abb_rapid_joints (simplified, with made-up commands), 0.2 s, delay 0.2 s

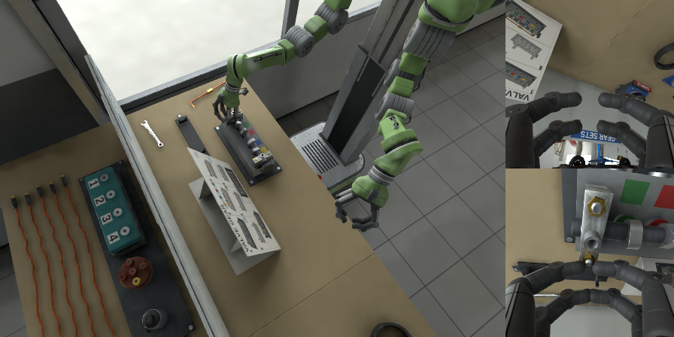R joints -8 9 56 39 31 -101 -59, 664 -115 124, 34 5 -94, -14 99 0, 8, tips 19 -12 132, 18 11 131, -18 6 130, -18 -5 130. L joints 36 -2 82 48 39 -104 -59, 585 520 328, 60 28 -75, -50 86 -7, 17, tips 19 17 131, 18 -17 131, -18 -16 130, -18 17 131. Torso joints 739. Base. Camera 960 580 1119, -26 -38 -89, -86 50 3
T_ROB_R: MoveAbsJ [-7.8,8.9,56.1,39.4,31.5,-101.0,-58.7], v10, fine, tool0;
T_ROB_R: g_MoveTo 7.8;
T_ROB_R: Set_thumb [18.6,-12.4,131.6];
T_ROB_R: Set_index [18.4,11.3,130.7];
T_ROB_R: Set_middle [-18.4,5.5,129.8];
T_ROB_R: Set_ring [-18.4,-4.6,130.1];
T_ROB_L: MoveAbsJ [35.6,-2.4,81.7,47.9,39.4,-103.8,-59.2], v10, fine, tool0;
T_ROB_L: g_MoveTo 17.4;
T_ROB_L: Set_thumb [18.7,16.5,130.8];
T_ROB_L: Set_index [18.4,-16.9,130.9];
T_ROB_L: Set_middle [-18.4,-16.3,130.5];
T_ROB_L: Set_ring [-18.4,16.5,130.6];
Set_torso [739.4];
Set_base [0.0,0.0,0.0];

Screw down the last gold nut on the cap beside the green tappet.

T_ROB_R: MoveAbsJ [-9.5,7.9,57.3,38.9,26.9,-101.4,-46.1], v40, fine, tool0;
T_ROB_R: g_MoveTo 0.0;
T_ROB_R: Set_thumb [18.6,3.6,119.6];
T_ROB_R: Set_index [18.4,-10.9,114.6];
T_ROB_R: Set_middle [-18.4,-15.5,113.8];
T_ROB_R: Set_ring [-18.4,16.4,113.1];
T_ROB_L: MoveAbsJ [35.8,-2.8,82.1,48.2,39.7,-104.0,-59.2], v10, fine, tool0;
T_ROB_L: g_MoveTo 17.9;
T_ROB_L: Set_index [18.4,-17.2,130.8];
T_ROB_L: Set_middle [-18.4,-16.1,130.5];
T_ROB_L: Set_ring [-18.4,16.3,130.7];
Set_base [0.1,-0.1,0.0];
